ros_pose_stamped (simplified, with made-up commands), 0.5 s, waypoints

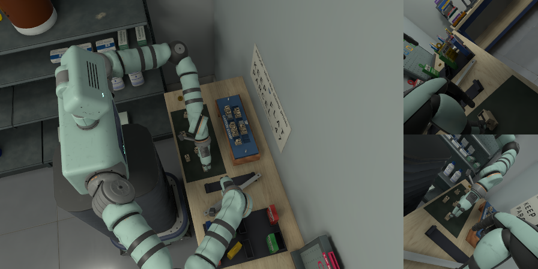R 398 -235 178, 0 1 -100, 9 100 1, 60, tips 13 -11 103, 13 88 104, 5 36 63. L 360 -68 48, 0 0 -100, -8 100 0, 15, tips 13 -20 104, 13 -59 105, 6 -36 62. Base. Camera 276 -570 1321, 7 45 -89, 97 -24 -4
right_pose: {position: {x: 0.3977, y: -0.2349, z: 0.1779}, orientation: {x: 0.043, y: 0.999, z: 0.003, w: 0.000}}
right_gripper: {position: 0.0599}
right_thumb: {thumb_x: 0.0127, thumb_y: -0.0106, thumb_z: 0.1032}
right_index: {index_x: 0.0130, index_y: 0.0876, index_z: 0.1043}
right_middle: {middle_x: 0.0049, middle_y: 0.0362, middle_z: 0.0629}
left_pose: {position: {x: 0.3605, y: -0.0679, z: 0.0476}, orientation: {x: -0.039, y: 0.999, z: 0.001, w: 0.000}}
left_gripper: {position: 0.0152}
left_thumb: {thumb_x: 0.0132, thumb_y: -0.0198, thumb_z: 0.1039}
left_index: {index_x: 0.0125, index_y: -0.0592, index_z: 0.1051}
left_middle: {middle_x: 0.0056, middle_y: -0.0360, middle_z: 0.0623}
base: {forward: 0.0000, left: 0.0000, turn_left: 0.000}

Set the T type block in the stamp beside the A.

right_pose: {position: {x: 0.3977, y: -0.2348, z: 0.1779}, orientation: {x: 0.043, y: 0.999, z: 0.003, w: 0.000}}
right_gripper: {position: 0.0601}
right_thumb: {thumb_x: 0.0126, thumb_y: -0.0103, thumb_z: 0.1033}
right_index: {index_x: 0.0137, index_y: 0.0890, index_z: 0.1043}
right_middle: {middle_x: 0.0050, middle_y: 0.0362, middle_z: 0.0627}
left_pose: {position: {x: 0.3597, y: -0.0675, z: 0.0224}, orientation: {x: -0.039, y: 0.999, z: 0.001, w: 0.001}}
left_gripper: {position: 0.0106}
left_thumb: {thumb_x: 0.0122, thumb_y: -0.0228, thumb_z: 0.1038}
left_index: {index_x: 0.0125, index_y: -0.0551, index_z: 0.1051}
left_middle: {middle_x: 0.0056, middle_y: -0.0362, middle_z: 0.0622}
base: {forward: 0.0000, left: -0.0002, turn_left: 0.000}
